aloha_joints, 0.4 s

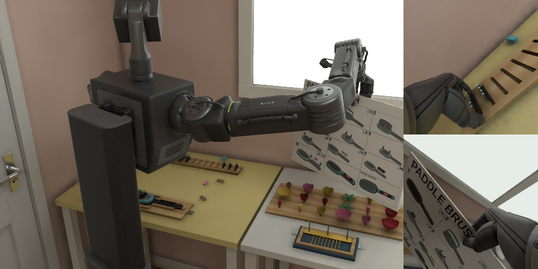R joints 121 71 -105 93 86 -68 23, 559 -402 1283, 0 0 -100, 100 0 0, 0, tips 12 30 105, 16 42 105, 4 41 103, -11 38 102, -23 41 92. L joints 24 31 -18 56 22 -41 22, 579 414 826, 0 0 -100, -95 -32 0, 33, tips 13 -8 104, 13 -70 105, 5 -37 62, -8 -34 55, -18 -32 50. Torso joints 871. Base. Camera -708 -957 1758, 66 64 -40, 68 -73 -4
[0.419, 0.535, -0.312, 0.974, 0.387, -0.708, 0.386, 0.40, 0.013, -0.008, 0.104, 0.013, -0.070, 0.105, 0.005, -0.037, 0.062, -0.008, -0.034, 0.055, -0.018, -0.032, 0.050, 2.107, 1.236, -1.840, 1.616, 1.508, -1.195, 0.397, 0.00, 0.012, 0.030, 0.105, 0.016, 0.042, 0.105, 0.004, 0.041, 0.103, -0.011, 0.038, 0.102, -0.023, 0.041, 0.092, 0.871, 0.000, 0.000, 0.000]

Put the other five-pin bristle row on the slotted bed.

[0.420, 0.534, -0.312, 0.971, 0.385, -0.706, 0.386, 0.20, 0.013, -0.021, 0.105, 0.013, -0.058, 0.105, 0.005, -0.037, 0.062, -0.008, -0.034, 0.055, -0.018, -0.032, 0.050, 2.108, 1.235, -1.839, 1.616, 1.508, -1.196, 0.397, 0.00, 0.012, 0.045, 0.098, 0.016, 0.032, 0.102, 0.004, 0.040, 0.102, -0.010, 0.035, 0.101, -0.023, 0.041, 0.092, 0.871, 0.000, 0.000, 0.000]
